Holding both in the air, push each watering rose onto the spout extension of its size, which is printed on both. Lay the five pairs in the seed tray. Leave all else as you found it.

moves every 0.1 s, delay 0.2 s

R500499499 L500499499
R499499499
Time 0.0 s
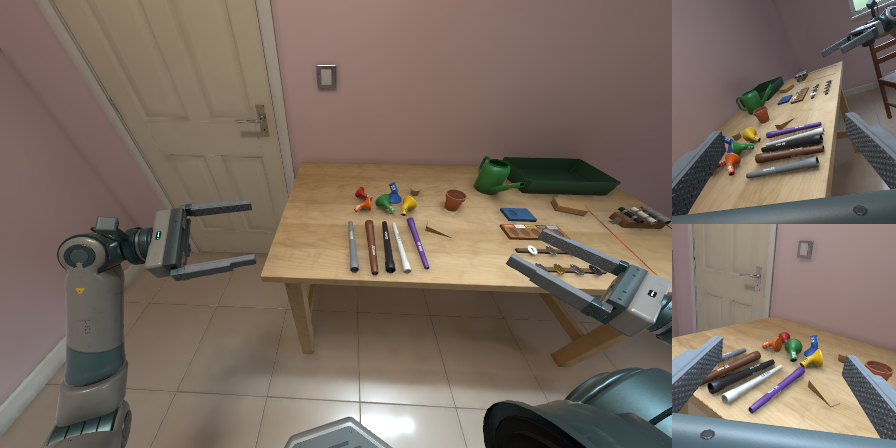C541 R599587332446507584584504554128e608648230 L456583339595507529526525407128e389640262 E486541

R498499500500499500500
R495499503500498501500
R491498506500497501500
R486498510499496502500e501502517
R482497513499494502500e502503522
R477497516499493503500e502503528
R473495518498491503500e504502532
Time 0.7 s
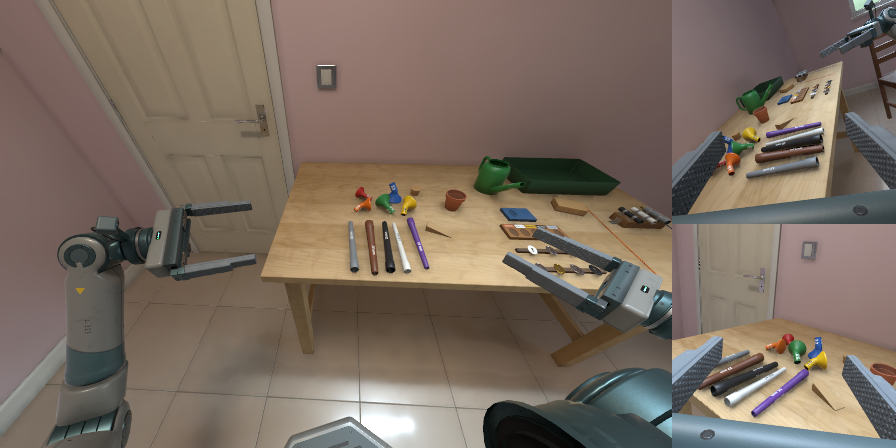C541 R597587334443507582582505557128e609648232 L456583339595507529526525407128e389640263 E486541

R468494520498490503500e504501536
R464493522497489503500e505500541
R459493523496488503500e505499544
R455491523496487502500e505496548
R452490523496486501500e505494552
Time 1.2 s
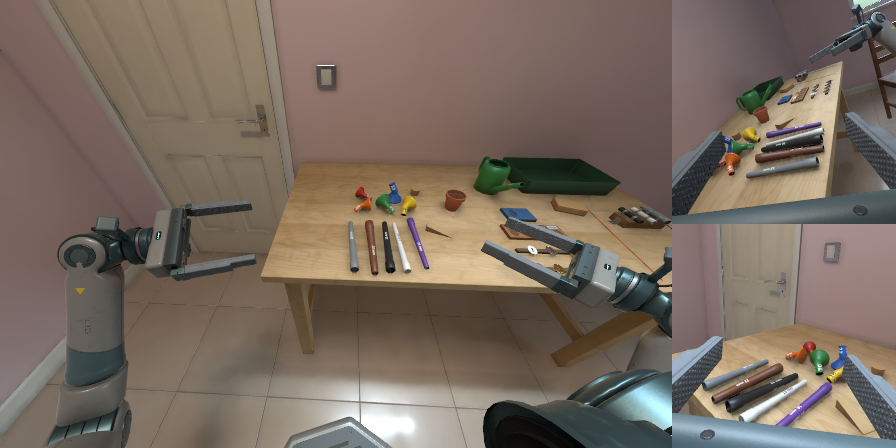C541 R586586342433506574575510566128e610649244 L456583339595507529526525407128e389640262 E486541

R449489522495486500500e506491555
R447489521494486498500e506488557
R445489519494485497500e506484558
R444489517493485495500e506480559
R444490515493486494500e506476560
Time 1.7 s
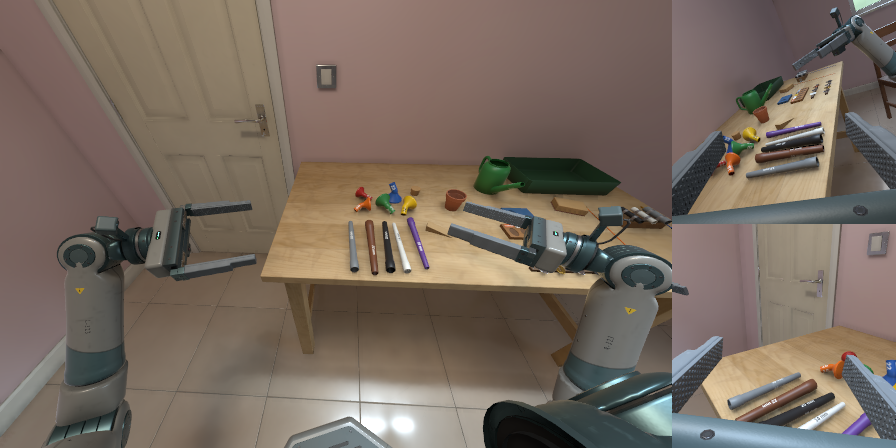C541 R567582351421509560561516578128e612646265 L456582339595507529526525407128e389640262 E486541

R445492513492487492500e507473559
R447494511492488490500e507469558
R449496509492490488500e507465557
R453498507492491486500
R458501506492493485500
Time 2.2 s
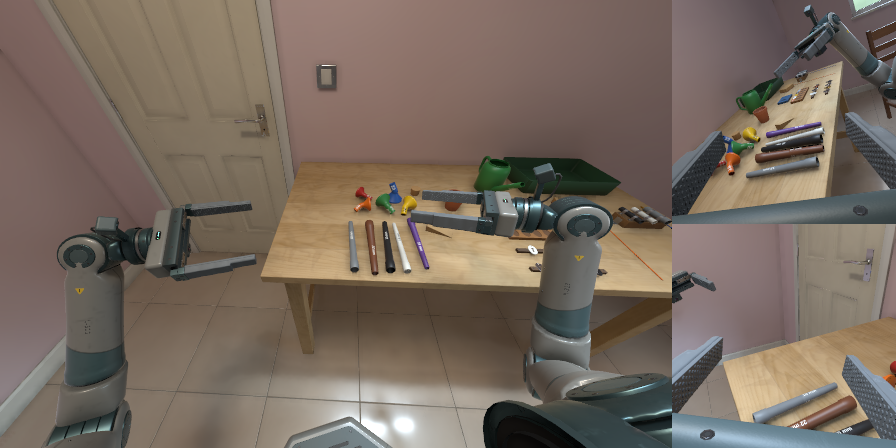C541 R545579358412522542546520586128e615637288 L456583339595507529526525407128e389640262 E486541

R463504506492495484500e508456547
R469507507492498483500e509454543
R476509507493500482500e510452539
R483511508493502481500e510452535
R489513508493503481500e511451531
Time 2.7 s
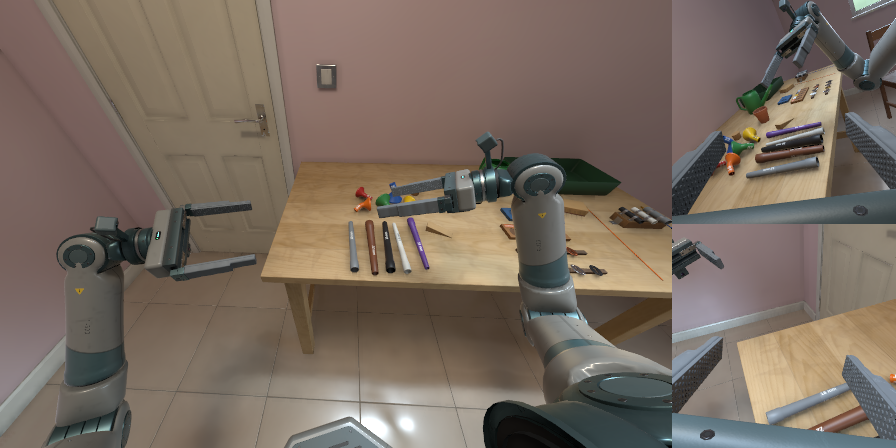C541 R528580361415544530542521588128e618621308 L456583338595507529526525407128e389640262 E486541

R496514510494505481500e512451526
R502515511494507482500e511452522
R508514512495509482500e512454518
R513514512495511483500e512456514
R519514513496512483500e513457510
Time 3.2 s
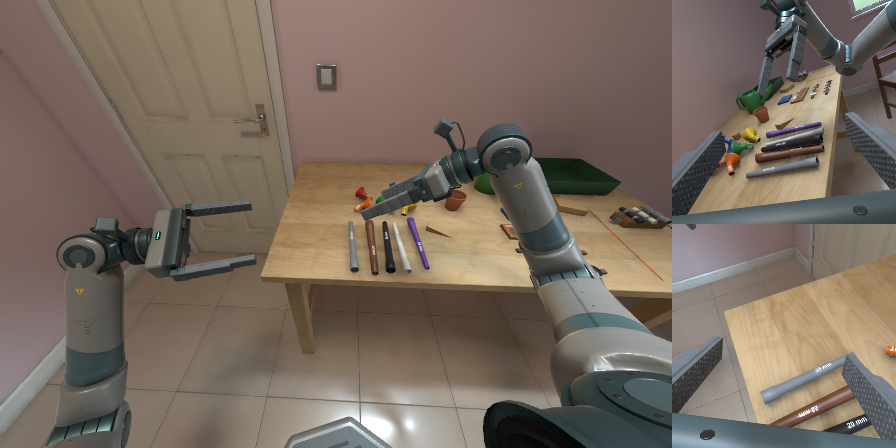C541 R524586365431566528551517584128e623602320 L456583338595507529526525407128e389640262 E486541

R522513513497512484500e512460507
R525511513497513485500e513463504
R528510512498513486500e512464502
R529509512498513488500e511468500
R529508511498513489500e510472499
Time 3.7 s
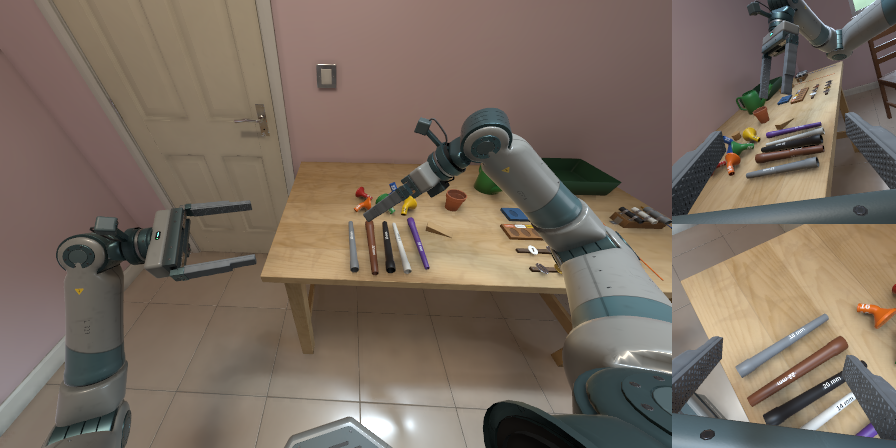C541 R531591370452582533566509574128e627585324 L456582338595507529526525407128e389640262 E486541

R529506510499512490500e509475498
R528505509499511491500e507478498
R527504507499510492500e507480497
R524503506500509493500e507483496
R521503504500509494500e507486496
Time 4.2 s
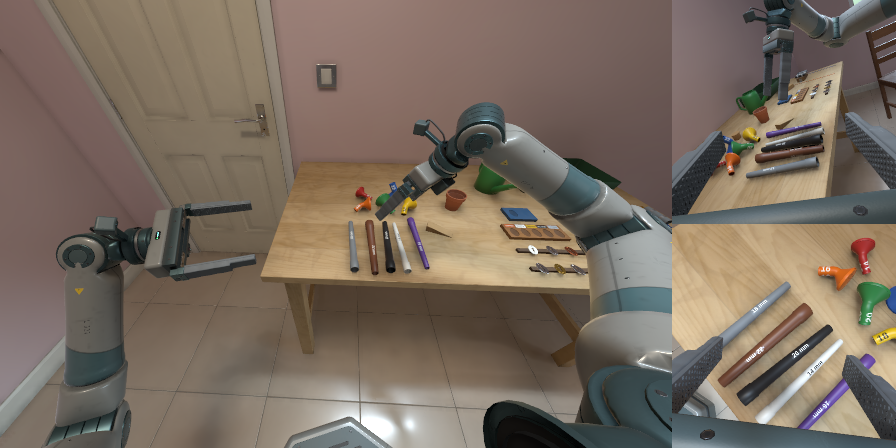C541 R542595375472588537579499562128e632573323 L456582338595507529526525407128e389640262 E486541

R518502503500507495500e503489498
R514501502500506496500e504492498
R510500501
hold
R503499499
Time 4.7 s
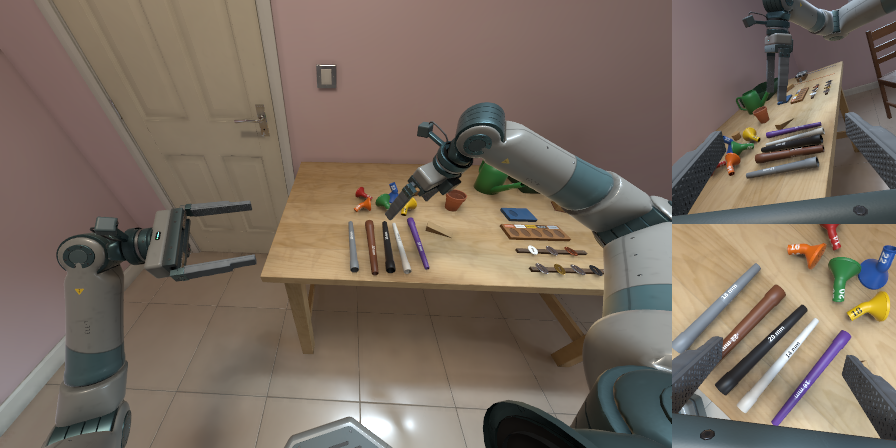C541 R550597378483590539585493553128e634568322 L456583338595507529526525407128e389640262 E486541

hold
R500499499
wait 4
R499498498
hold
hold
hold
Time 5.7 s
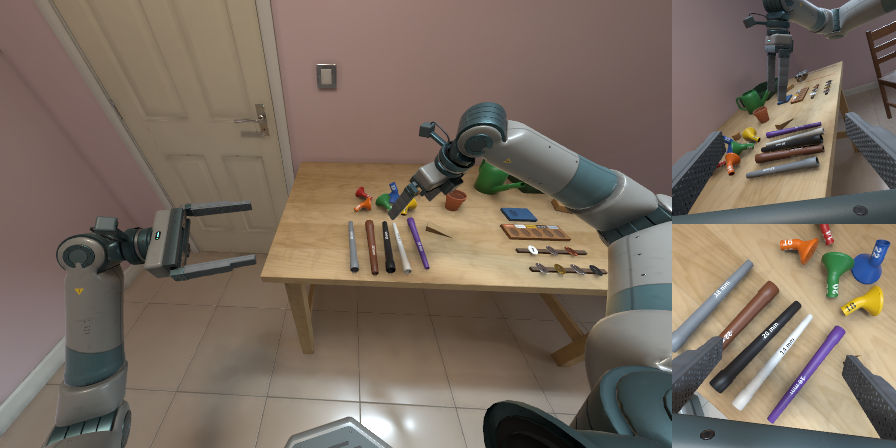C541 R552597378485591540585492551128e635567321 L456582338595507529526525407128e389640262 E486541

hold
B500497501
B501490503
B502482505
B503473507
B503465510
B504458512
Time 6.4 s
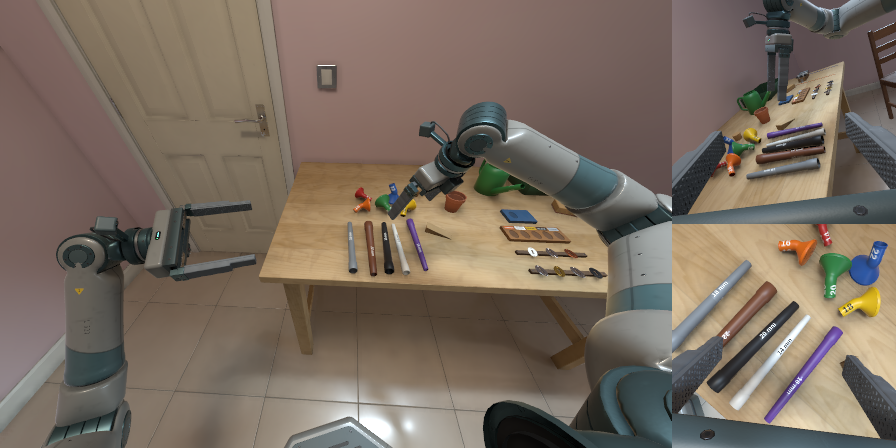C541 R552596378485591540585492551128e636567322 L456582339595507529526525407128e390640262 E486541

B505453513
B506447515
B506441517
B507436518
B507433519
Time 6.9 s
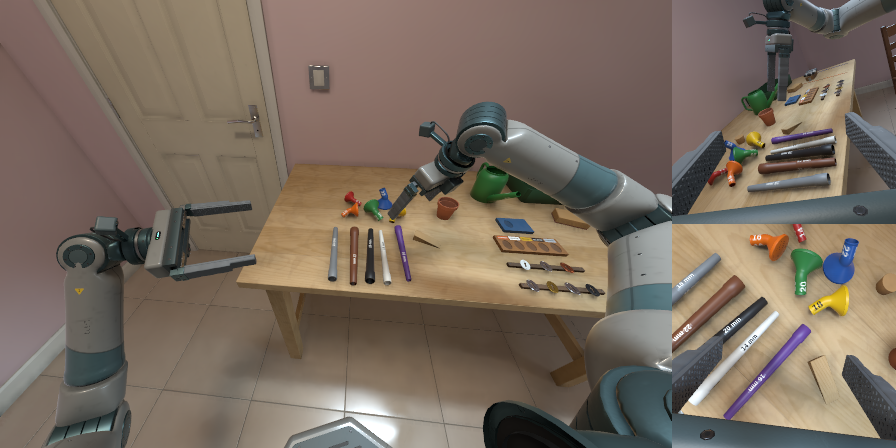C541 R552596378485591540585492551128e635567321 L456582339595507529526525407128e390640262 E486541

B508431520
B508430520
B508430520
B507430520
B507431519
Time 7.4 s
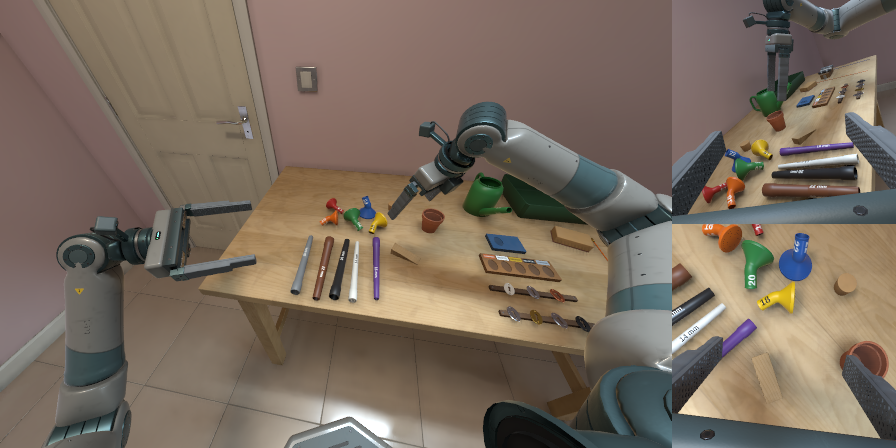C541 R552596378485591540585492551128e635567321 L456582338595507529526525407128e389640262 E486541

B507434519
B507438518
B506442516
B506447515
B505453514
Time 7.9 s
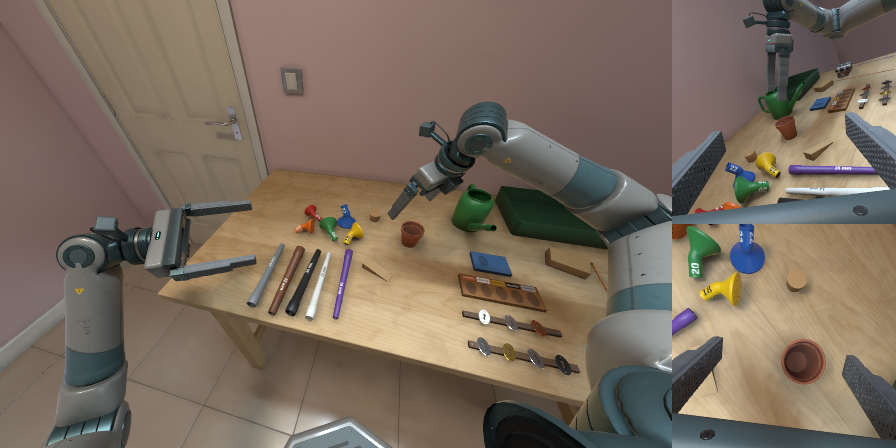C541 R552597378484591539585492551128e634567321 L456582338595507529526525407128e389640262 E486541

B504460511
B503467509
R498498498 B503475507
B502483505
B501492502
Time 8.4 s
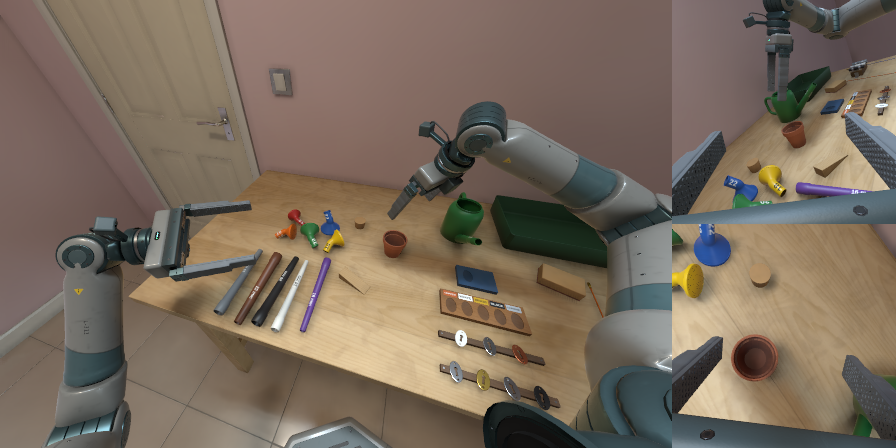C541 R551597377484591539585492551128e634567321 L456582338595507529526525407128e388640262 E486541

hold
hold
hold
R501499499500501500500
hold
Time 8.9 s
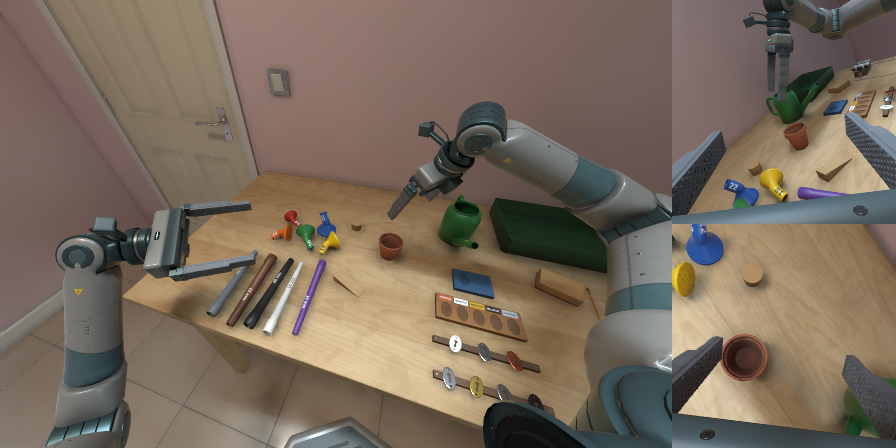C541 R552596377485591540585492551128e635567321 L456582338595507529526525407128e389640262 E486541

R500499499
hold
hold
E497501
E483507
E463515
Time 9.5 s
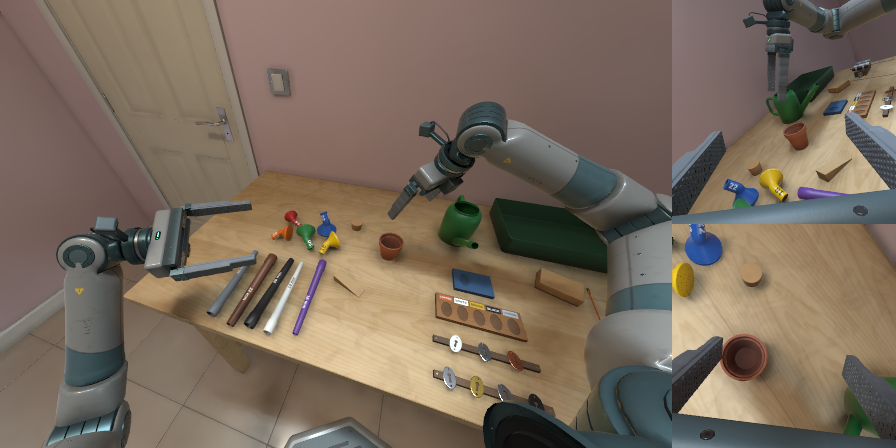C541 R552596378485591540586492551128e635567321 L456582338595507529526525407128e389640262 E486541

E452519
E459516
hold
hold
hold
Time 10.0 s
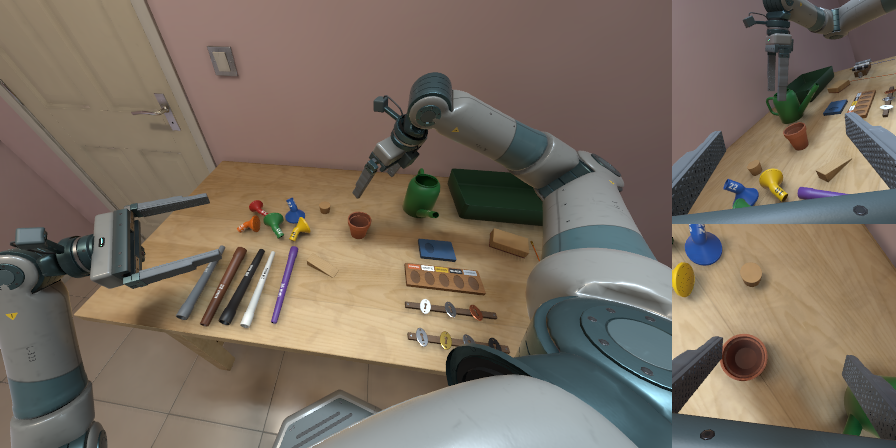C545 R525595385478591536575492565128e616566345 L437581329589507546543525413128e385639242 E475545

hold
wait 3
Re501495500
Re503487499
Re505481498
Re507478497
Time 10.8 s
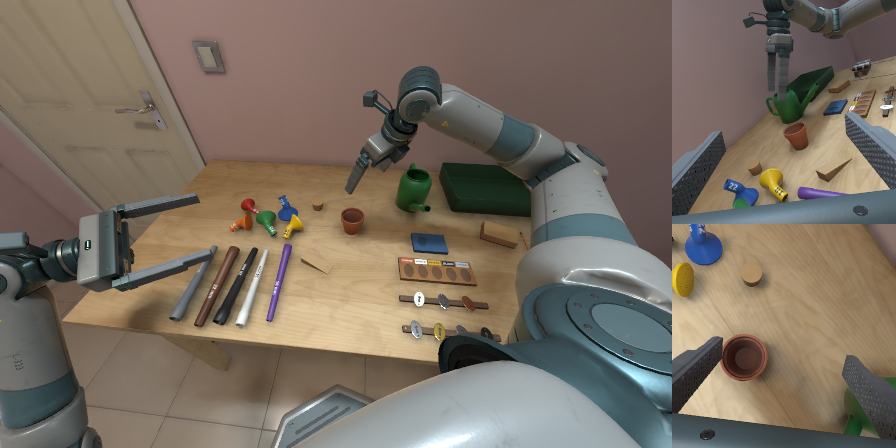C546 R521595386477591536574492567128e614565347 L435581328588507548545525414128e385639240 E474546

Re506477497
Re507476497
Re505476496 Le501499501
Re505477496
Re505479496
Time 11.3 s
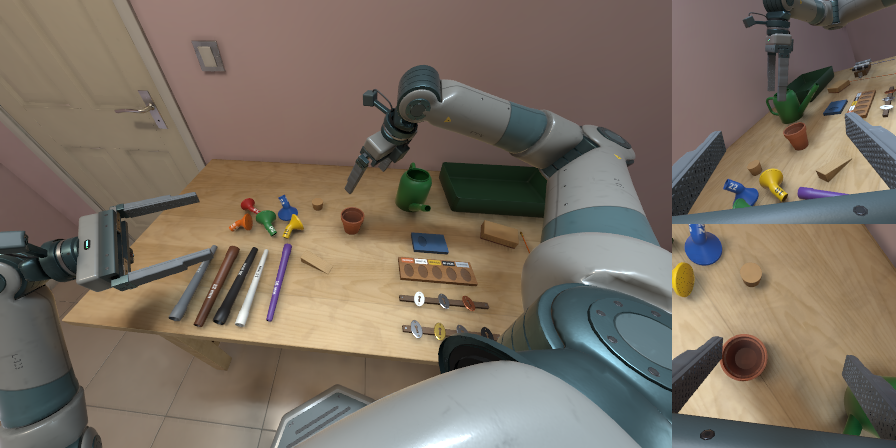C546 R521595386477591536574492567128e616556346 L435581328588507548545525414128e385639240 E474546

Re502479497
Re501477497
Re501478497
Re502477496
Re501477496
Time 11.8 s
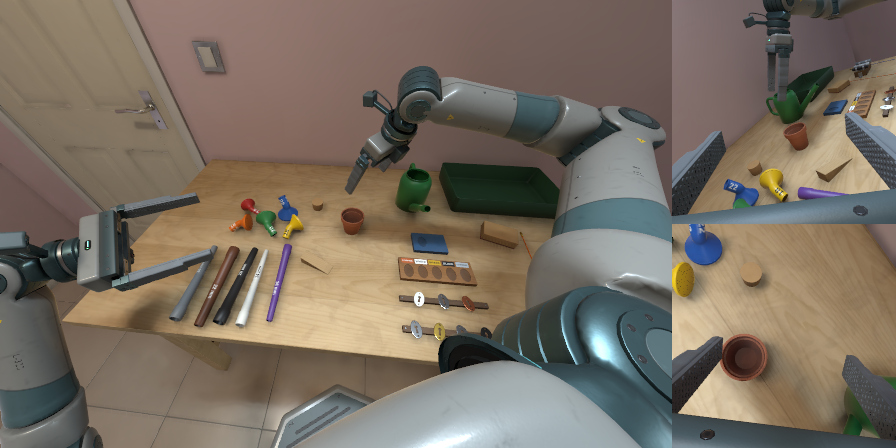C546 R521595386477591536574492567128e618548344 L435581328588507548545525414128e385639240 E474546

Re501478496
Re499479497
hold
Re498488499
hold
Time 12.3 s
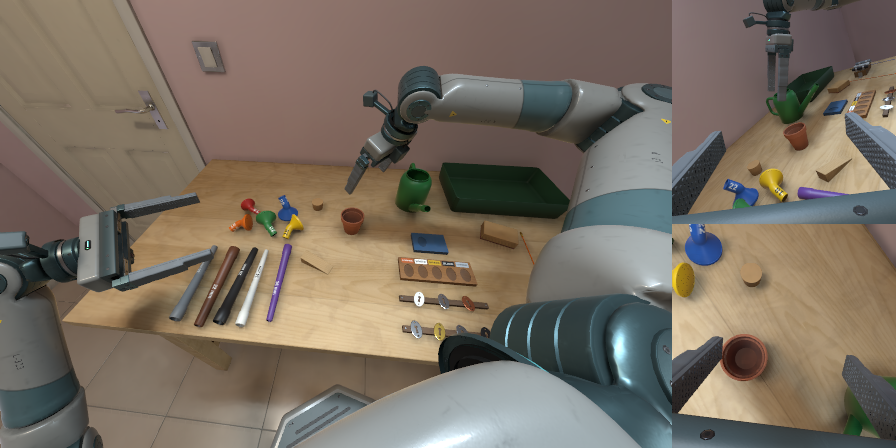C546 R521595386477591536574492567128e619539343 L435581328588507548545525414128e385639240 E474546

hold
hold
hold
hold
R491500499 L499505499495498502500
R480502499 L497512499488495505500
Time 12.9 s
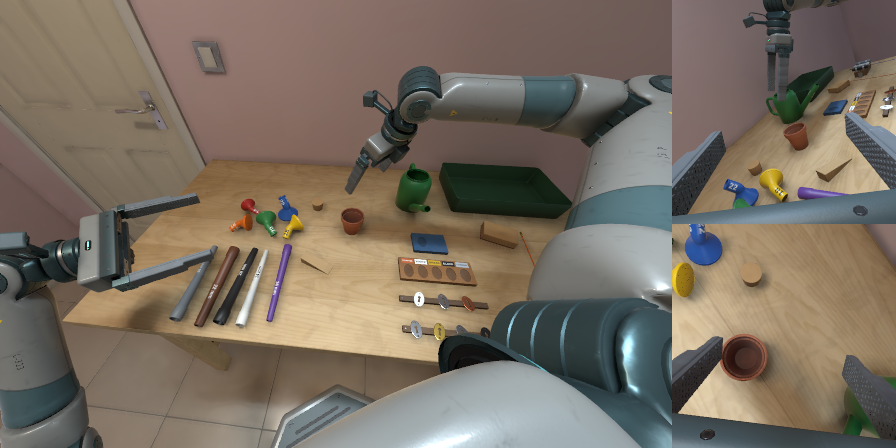C546 R521595386477591536574492567128e619536342 L435581328588507548545525414128e385639240 E474546

R461504499501501501500 L494523498477489510500
R445506500502501501483 L489533497468484514484
R432507499503502502500e438487535 L486540495462478517500e459467495
R425508499503502502460e431486535 L484545495460473518466
R423509499503502502474 L482546496460469519500
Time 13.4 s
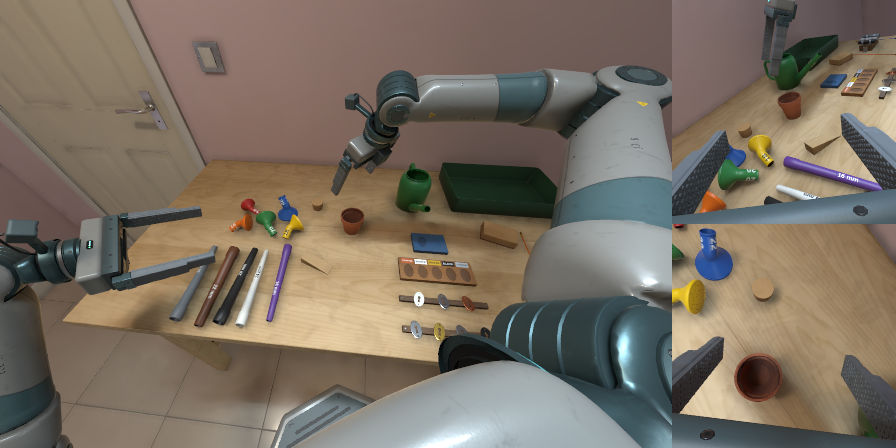C546 R509597386477590537575492566112e611534348 L434589328580529553553508415112e378634237 E474546

R422510500503501502472 L480545498462465519474
R423513501503501503500 L479543501465462519500e478458533
R425517503503501503485 L479542502468460520485e476447537
R432524508 L482540501472461520500e477442539
R442529511502501502500 L486538498477463519500e483445539
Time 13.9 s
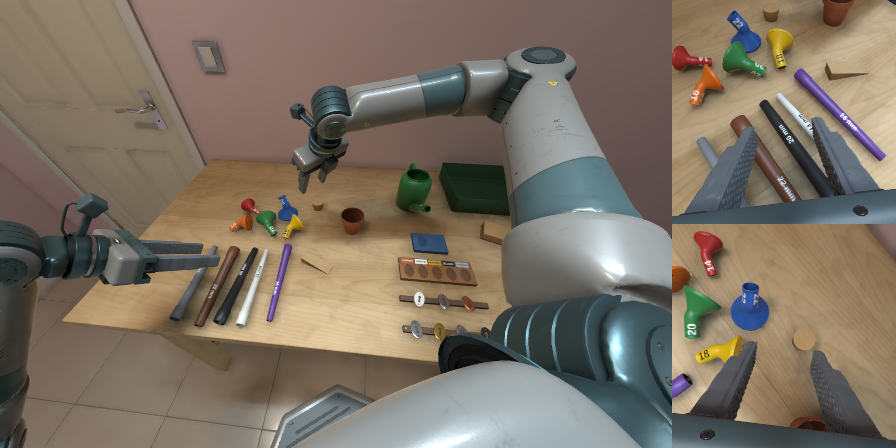C546 R479601387476588540576491564044e582530361 L427607328543574552585488448046e366620243 E474546

R459529512502501502500 L491532496484471515500e492460532
R474524510 L496524496490480510500e497475522
R488515507 L499514496495489505500
R495507503 L500506497497495502497
L500502498499498501500
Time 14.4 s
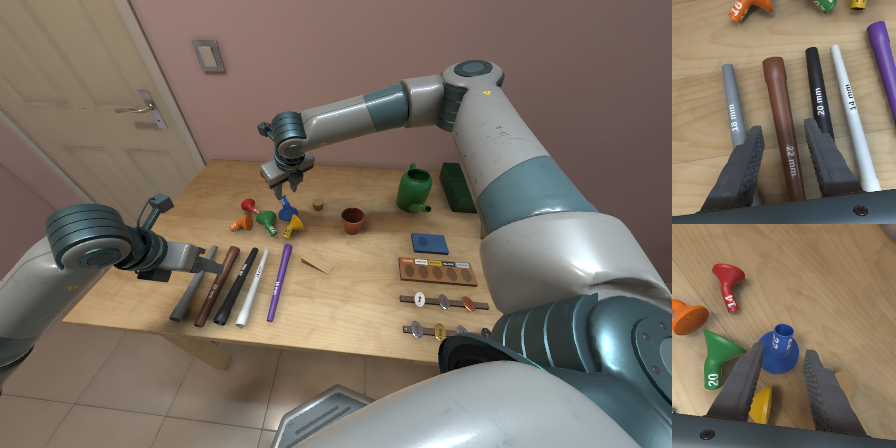C546 R460612391475587542578492563043e561535365 L423621327505592540599499490044e361602256 E474546

hold
hold
hold
hold
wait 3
R501499500 L501499499
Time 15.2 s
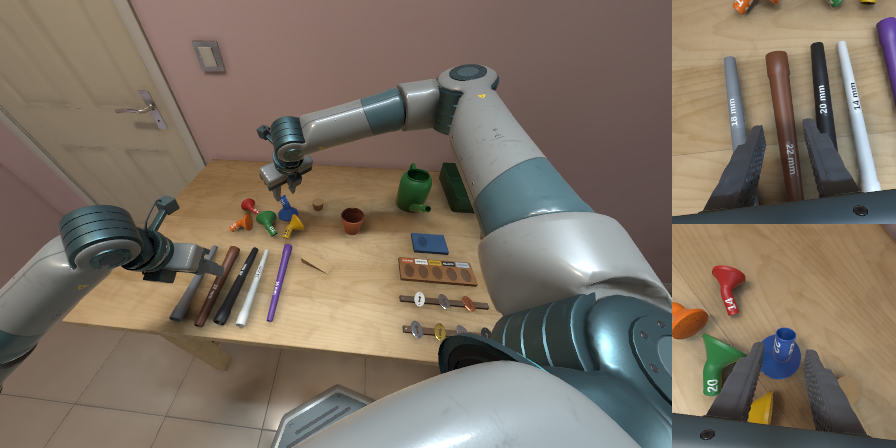C546 R459613392474587543577492563043e559537366 L423622327503592539600500492041e361600258 E474546

R502499500
hold
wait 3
R498504501 L501504501e498499498
R496511504 L501511504e497497497
R493520508500501500500 L501521509e495497495
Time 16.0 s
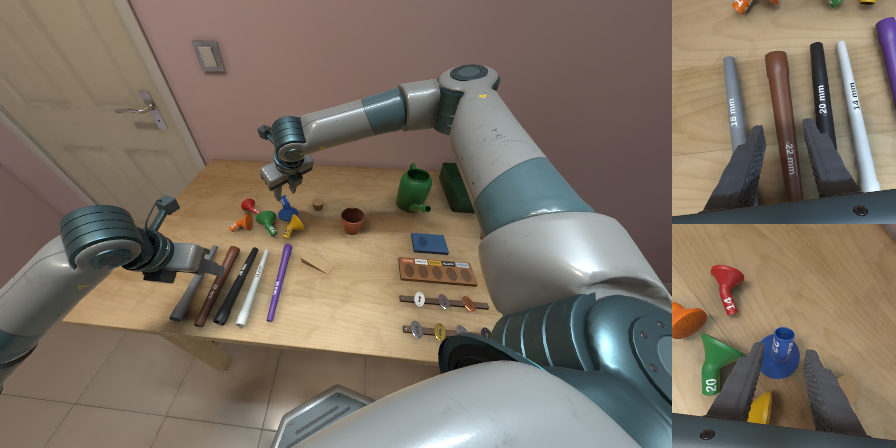C546 R459613392474587543578492563043e560537366 L423622327503592539600500492041e361601258 E474546

R492527512 L501529512
R491530514 L501532514
R492528513500500501500 L501530512
R494522510 L501523509
R496514507 L501515506
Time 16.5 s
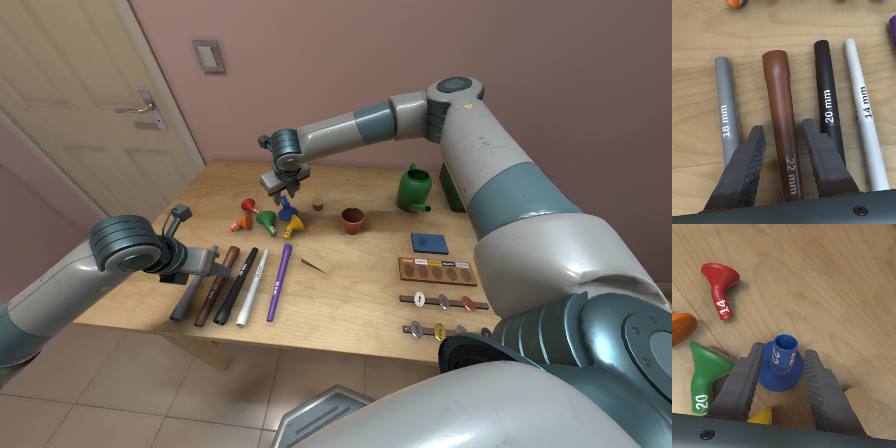C546 R456622396475587543578492562043e557542367 L423632331503592538600500492041e360601256 E474546

R498508503 L501509503500501500500
R499503502501500500460 L501503501500500500460
R500500500500500500460
R500499500500500500463e496499500 L500499499500500500500
Re497499500
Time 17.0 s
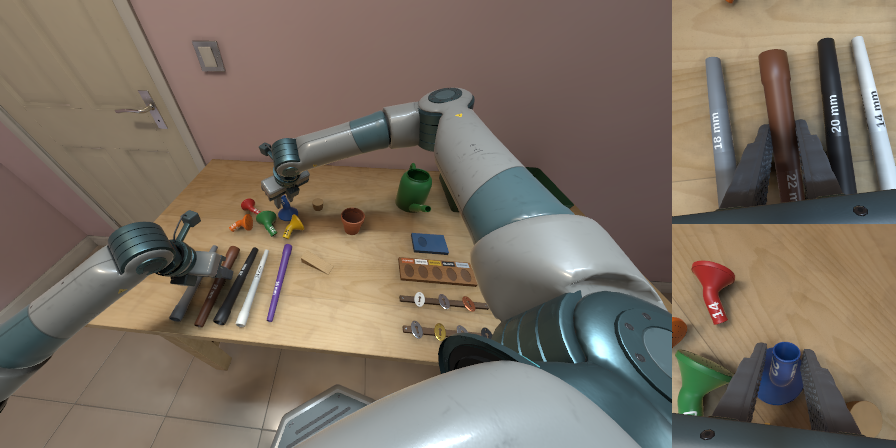C546 R455627398474587543578492562025e555547367 L423637333503592538600500492025e361604255 E474546

hold
hold
L501498500
L501492500
L501482500
L500465500
